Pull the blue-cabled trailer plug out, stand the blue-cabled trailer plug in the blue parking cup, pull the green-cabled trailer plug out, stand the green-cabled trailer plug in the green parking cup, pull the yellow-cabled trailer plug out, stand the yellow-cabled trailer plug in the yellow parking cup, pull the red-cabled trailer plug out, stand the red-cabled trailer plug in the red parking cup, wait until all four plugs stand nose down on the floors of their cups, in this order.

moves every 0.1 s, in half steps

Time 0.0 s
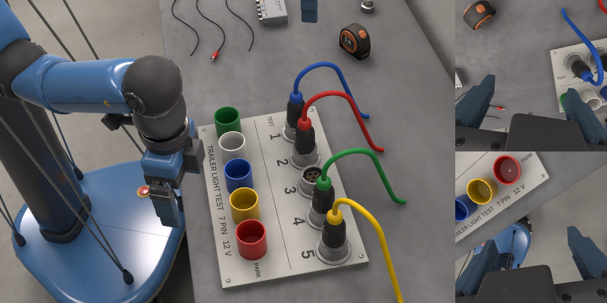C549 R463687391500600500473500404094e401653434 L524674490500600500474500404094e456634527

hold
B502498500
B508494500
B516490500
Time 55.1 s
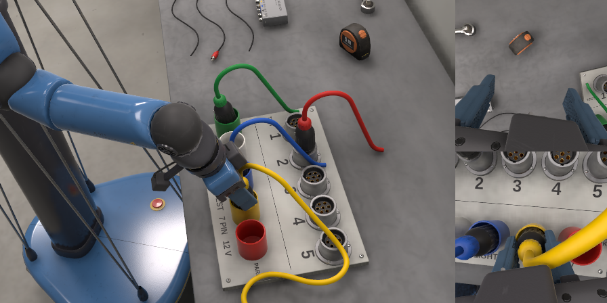C549 R486713410535593515539500408037e394660436 L531674517523597494473500404094e448652537

R500500500500498500513
hold
hold
hold
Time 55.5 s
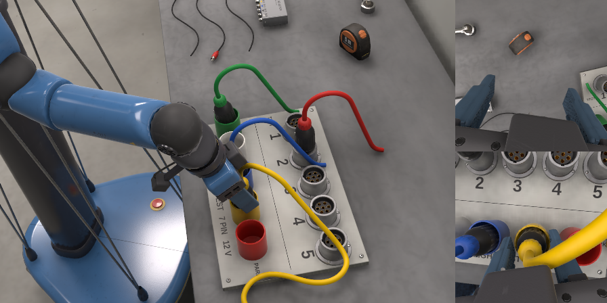C549 R486713410535593515540500408050e394660436 L531674517523597494473500404094e448652537

hold
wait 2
R490476496
R478448491
R473428489
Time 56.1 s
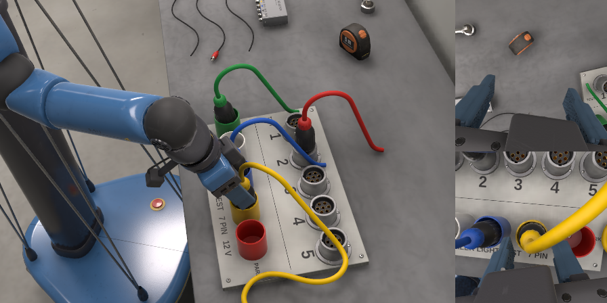C549 R484708409535593515540500408050e392660436 L532674517523597494473500404094e448652537

R473414489
R480406492
R492406500500502500504
R513420525500506500500
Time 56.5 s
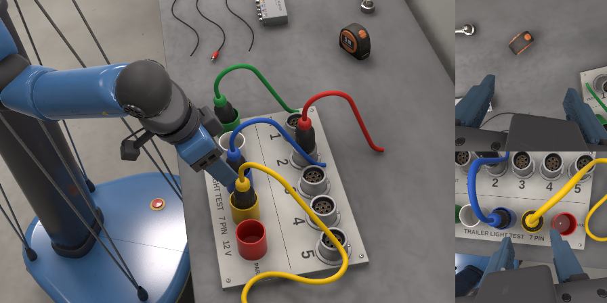C549 R479688407535592514539500408050e393660436 L531674517523597494473500404094e448652537

R534442549500512503500
R550470567501516501500
R559490575500518500500
R559502578500518500500
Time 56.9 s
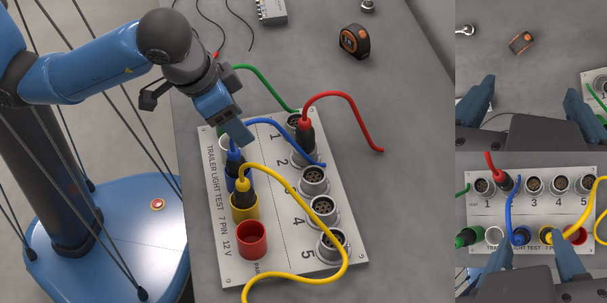C549 R489680421536593510528500404054e399659436 L531674517523597494473500404094e448652537

R559506575501518499500
R559522569501516499500
R560538559501514499500
R553558543
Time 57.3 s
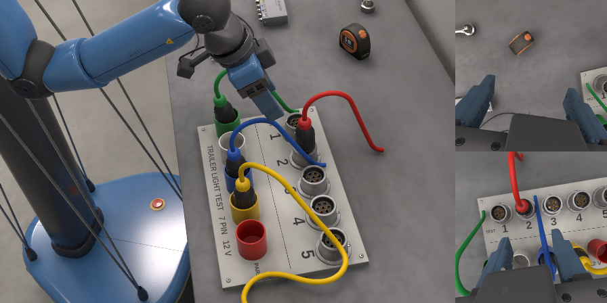C549 R502685436537593506515500401054e406658439 L531674517523597494473500404094e448652537

R544568526500502500500
R530562511
R519546503
R508524500
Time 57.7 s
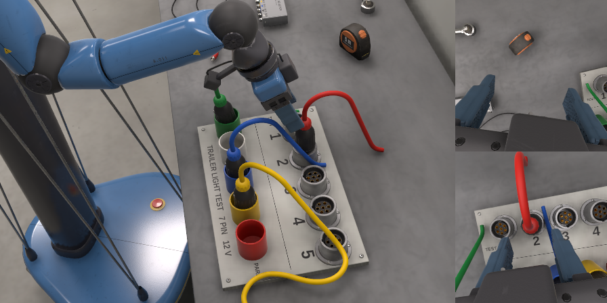C549 R510698440536593505514500401054e410657440 L532674517523597494473500404094e448652537

R501506499
R499500499
hold
R503504500
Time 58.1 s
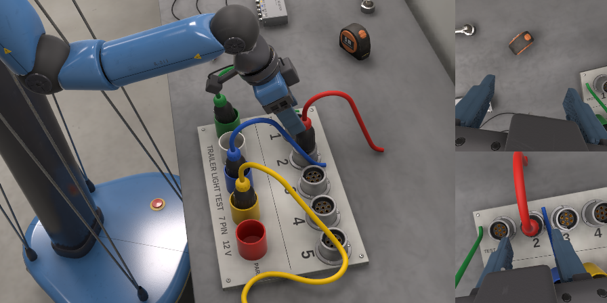C549 R510699440537593505514500401054e409657440 L531674517523597494473500404094e448652537

R508520500
R514536502
R517540502
R516540501
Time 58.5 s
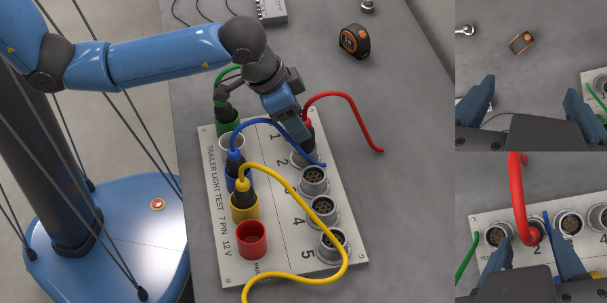C549 R513706440537593505514500401054e412656440 L531674517523597494473500404094e448652537

R513536501
R511528502
R506514503
R500504500
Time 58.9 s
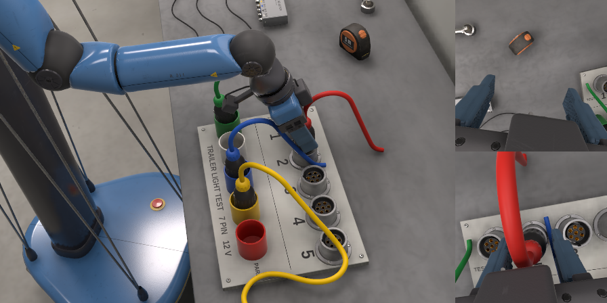C549 R516712440537593505514500401054e414655440 L531674517523597494473500404094e448652537

hold
R499500499500500500460
R500500500500500500460
R500500500501500499460
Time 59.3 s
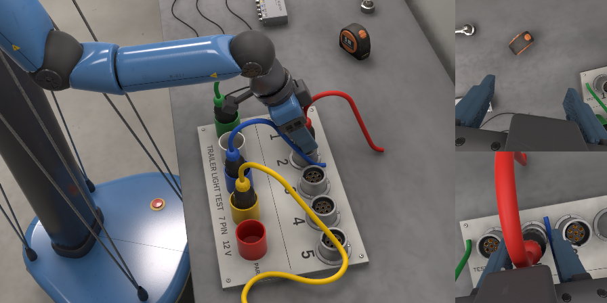C549 R516712440537593505514500401046e414655440 L531674517523597494473500404094e448652537

hold
R497498500500500500461
hold
hold
hold
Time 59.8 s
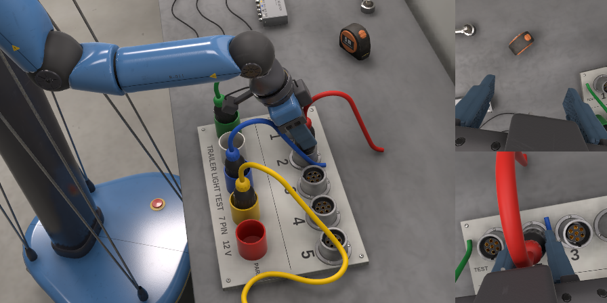C549 R516712440537593506515500401037e414655440 L532674517523597494473500404094e448652537

hold
hold
R490492499500500497500
R486484498
R500482500500500503500
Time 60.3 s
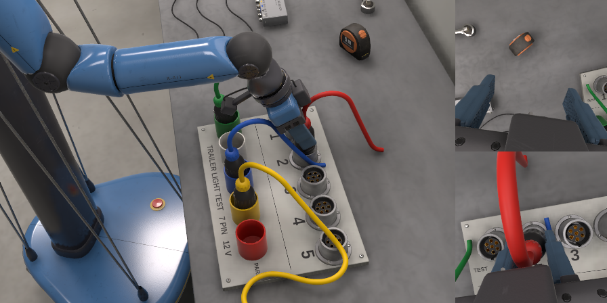C549 R515712440538592506515500401037e412656440 L532675517523597494473500404094e448653537

R511480502499500507500
R500482500499500499500
R486482498501502490500
R499482499500502497500
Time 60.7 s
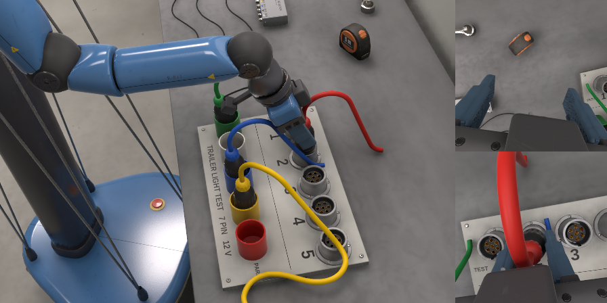C549 R515712440538592506514500401037e412656440 L532675517523597494473500404094e448653537

R511480502499500504500
R500482500499500499500
R486482498501500490500
R499482499500500497500
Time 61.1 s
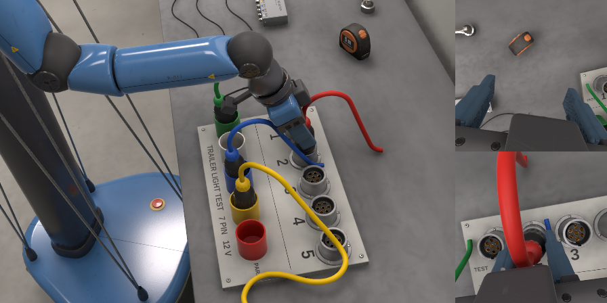C549 R515712440538592506514500401037e412656440 L532675517523597494473500404094e448653537

R511480502499500504500
R500482500499500499500
R486482498501500490500
R499482499500500494500
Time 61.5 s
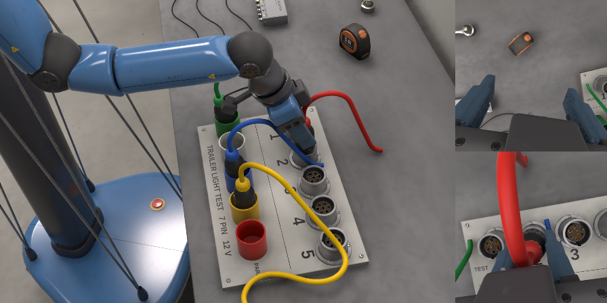C549 R515712440538592506515501401037e413656440 L532675517523597494473500404094e448653537

R511480502499500504500
R500482500499500499500
R486482498500500492500
R499480499500500497500
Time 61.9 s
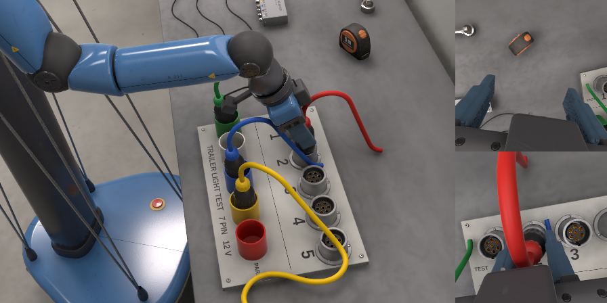C549 R515712440538593506515500401037e413656440 L532675517523597494473500404094e448653537

R511480502499500504500
R500482500499500499500
R486482498499500489500
R499480499500500494500
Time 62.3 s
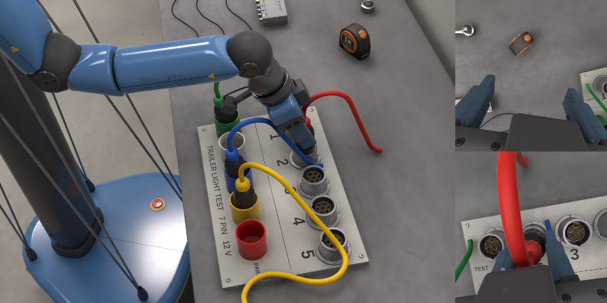C549 R515712440538592506515500401037e412656440 L532675517523597494473500404094e448653537

R511480502499500504500
R500482500499500499500
R486482498500500492500
R499482499
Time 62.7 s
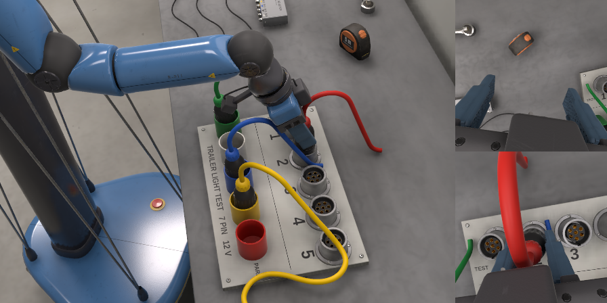C549 R515712440538592506515500401037e413655440 L532675517523597494473500404094e448653537

R511480502499500504500
R500482500499500499500
R486482498501500490500
R497480500498500496500
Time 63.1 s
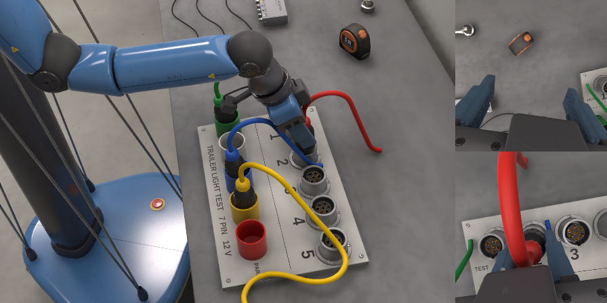C549 R515712440538592506515501401037e413656440 L532675517523597494473500404094e448653537

R511480502499500504500
R500482500499500499500
R484482497501500490500
R489482498
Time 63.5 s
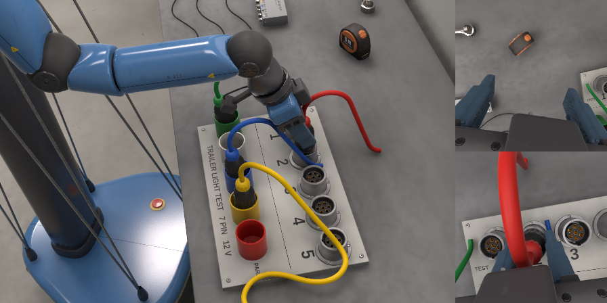C549 R515711440538592506515501401037e412656440 L532675517523597494473500404094e448653537

R497482500499500501500
R500482500
R500482500
hold
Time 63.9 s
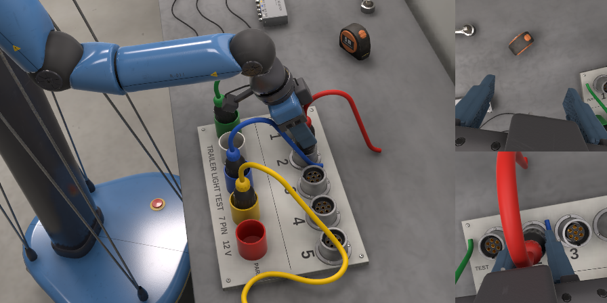C549 R515711440536593506515501401037e414655440 L532674517523597494473500404094e448652537

hold
R507482501499502501500
R511482502
R497482500500500494500
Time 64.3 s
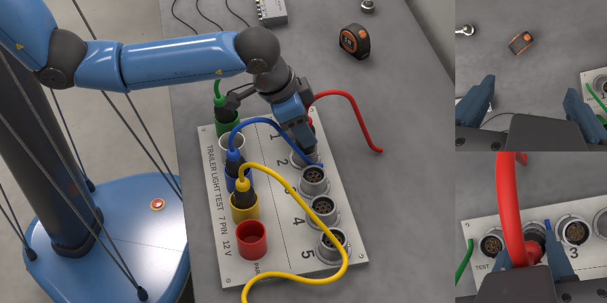C549 R516711440534594505514501401037e416654440 L531674516523597494473500404094e448652537

R484484497499500489500
R497482500500500494500
R511480502499500504500
R500482500499500499500
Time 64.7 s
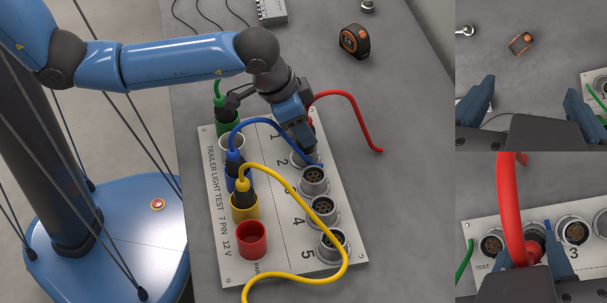C549 R516711440534594505514500401037e416654440 L532674517523597494473500404094e448652537

R486482498501500490500
R497482500500500494500
R511480502499500504500
R500482500499500499500
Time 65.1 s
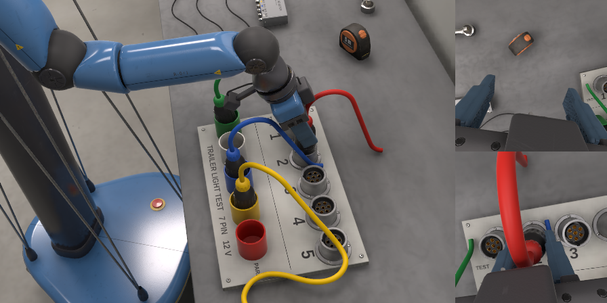C549 R516711440534594506515501401037e415654440 L532674516523597494473500404094e448652537

R486482498500500492500
R497480500500500497500
R511480502499500504500
R499482501499500499500
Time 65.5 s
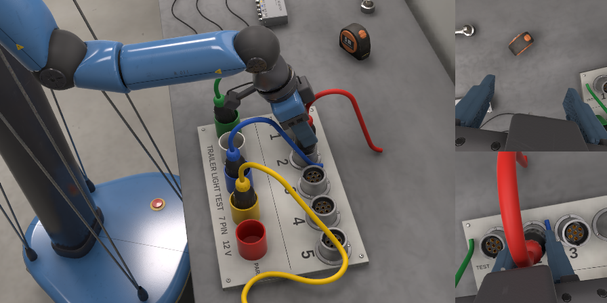C549 R516711440534594505515500401037e415654440 L532674516523597494473500404094e448652537

R483484498501500490500
R497484500501502496500
R511490502497500506500
R497498500499500501500
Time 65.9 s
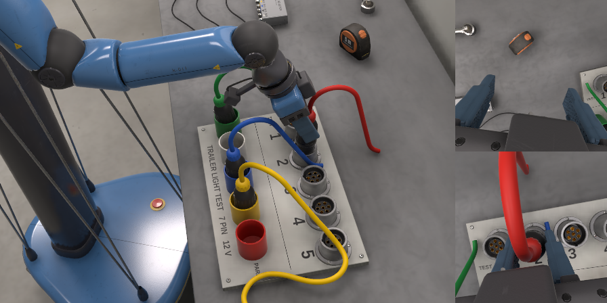C549 R517708441536593505514500401037e416654440 L531674517523597494473500404094e448652537

R476506497500500494500
R483508498
R497508500499500507500
R501504501
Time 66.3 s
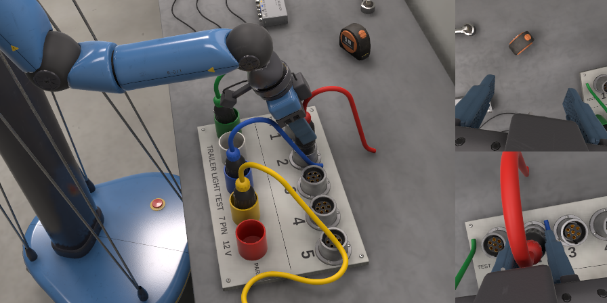C549 R516708440537593505514500401037e413655440 L531674517523597494473500404094e448652537

hold
hold
hold
hold
hold
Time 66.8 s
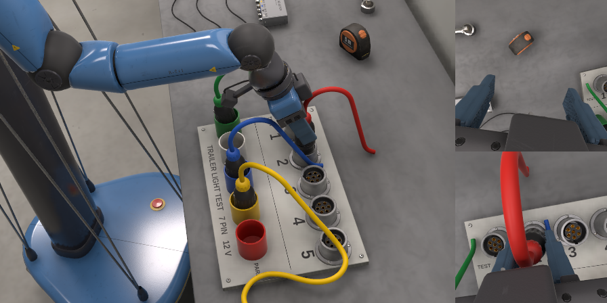C549 R515709440537593505514500401037e414655440 L531674517523597494473500404094e448652537

R499472499
R499446499
R496430499
R493420499
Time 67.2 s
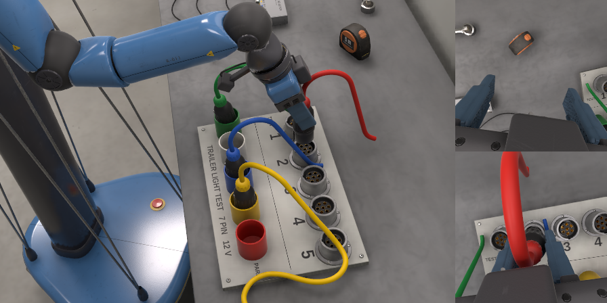C549 R515697440537593505514500401037e414655440 L531674517523597494473500404094e448652537

R488412495
R487408485
R481420464
R473436440
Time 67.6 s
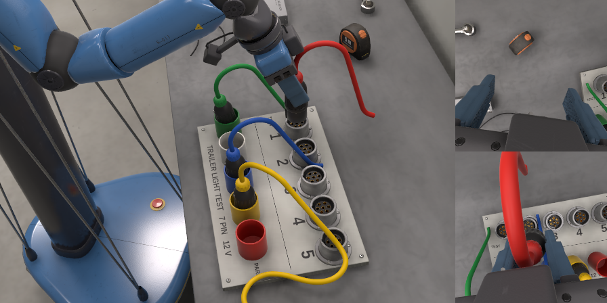C549 R511678434537593505514500401037e416654439 L531674517523597494473500404094e448652537

R468458422
R466476412
R466482410
R466482410
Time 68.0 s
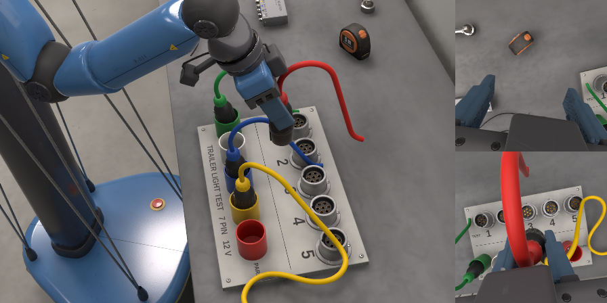C549 R504673415537593506514500401037e414655433 L531674517523597494473500404094e448652537

R465484411
R463488413
R462508417
R460532428
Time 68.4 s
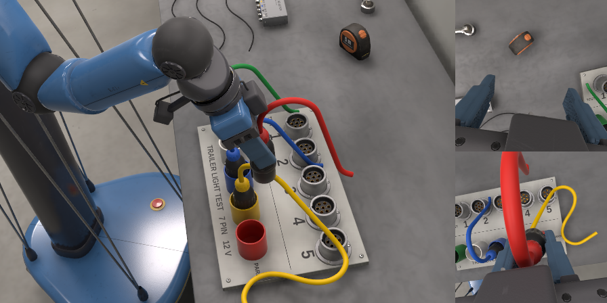C549 R495673396537593506514500401037e411655427 L531674517523597494473500404094e448652537

R464560456
R468582482
R477584495
R484572499
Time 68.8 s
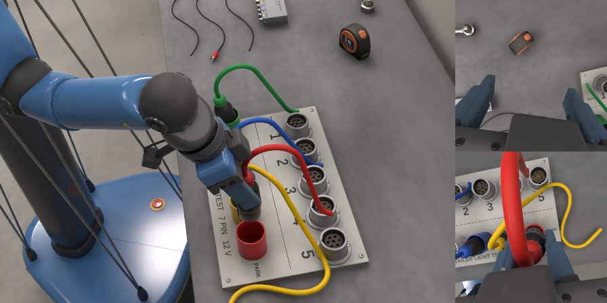C549 R489690392537593506514500401037e403657429 L531674517523597494473500404094e448653537

R493558502
R497546500
R500526500
hold
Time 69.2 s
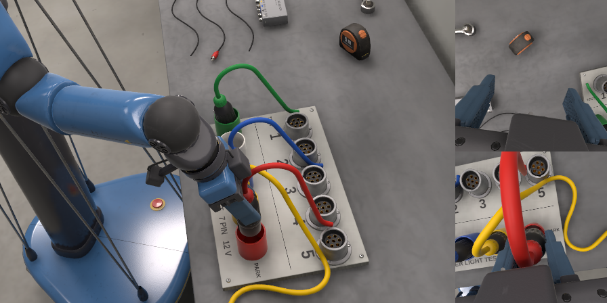C549 R489698392537593505514500401037e400658430 L531674517523597494473500404094e448652537

hold
hold
hold
R497520503
R497544503
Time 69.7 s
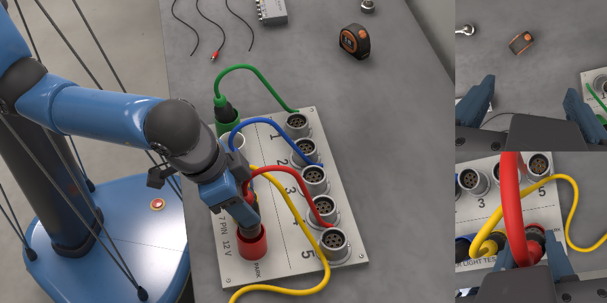C549 R488702392537593505514500401037e400658431 L531674517523597494473500404094e448652537

R497552503
R497550500
R499542499
R500530500
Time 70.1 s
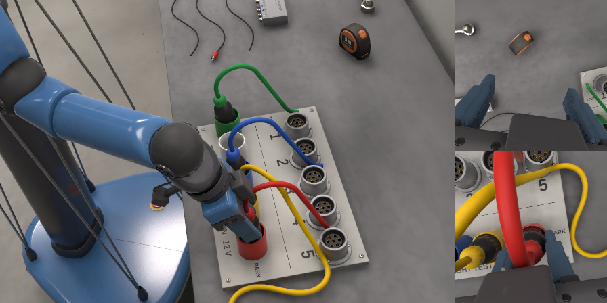C549 R488712392537593505514500401037e399659431 L531674517523597494473500404094e448652537

R500514500
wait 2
R500498500500500500514
R500500500500500500513
hold
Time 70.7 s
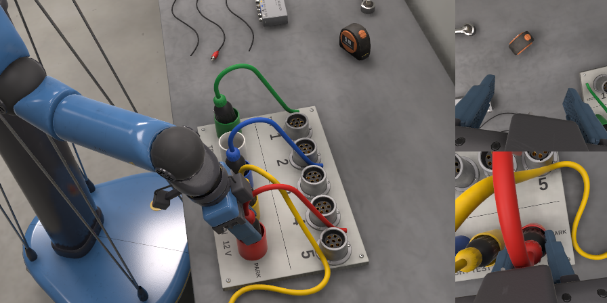C549 R488714392537593505514500401039e399659431 L531674517523597494473500404094e448652537

hold
R499494501
R490472499
R481448497500500500520
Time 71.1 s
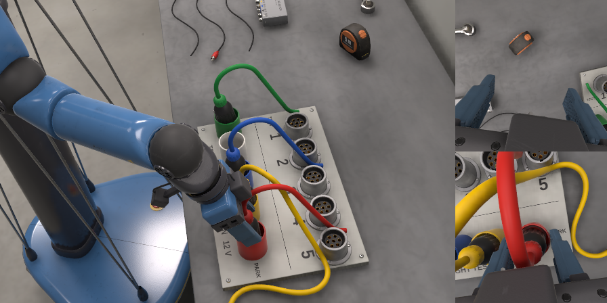C549 R487711392537593505514500401050e398659432 L531674517523597494473500404094e448652537

R480426498
R484412499
R493408499
R497414500
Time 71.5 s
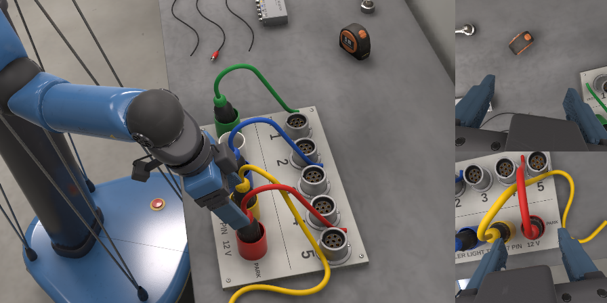C549 R484692392537593505514500401070e398659431 L531674517523597494473500404094e448652537

R500434500
R500456500
R500478500
hold
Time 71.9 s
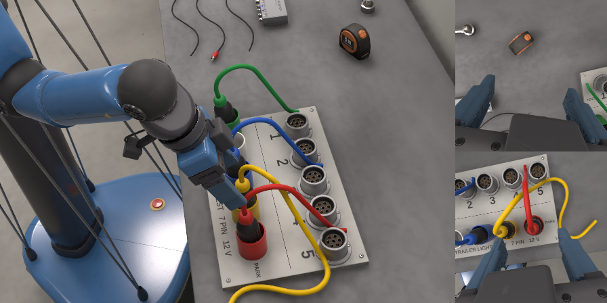C549 R484682392537593505514500401070e401658429 L531674517523597494473500404094e448652537

hold
hold
hold
hold
